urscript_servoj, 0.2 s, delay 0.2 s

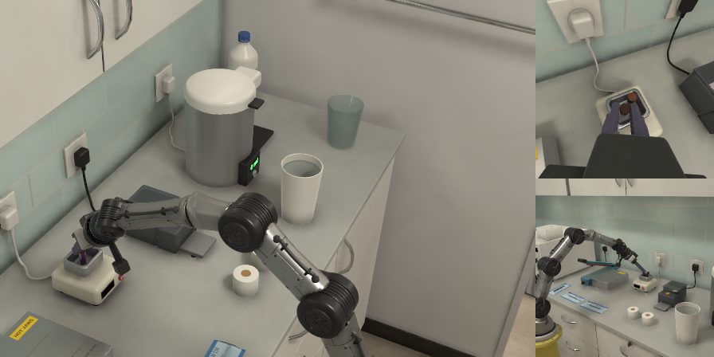R joints 3 29 17 71 -34 30 50, 649 -97 119, 57 -30 -77, -47 -88 0, 15. Camera -159 891 1222, 31 -75 -59, -91 -42 6
servoj([0.0486, 0.5030, 0.3007, 1.2419, -0.5848, 0.5202, 0.8731])
rq_move(207)

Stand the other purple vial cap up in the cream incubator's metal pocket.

servoj([0.0487, 0.5085, 0.3251, 1.2469, -0.6204, 0.4914, 0.9137])
rq_move(217)
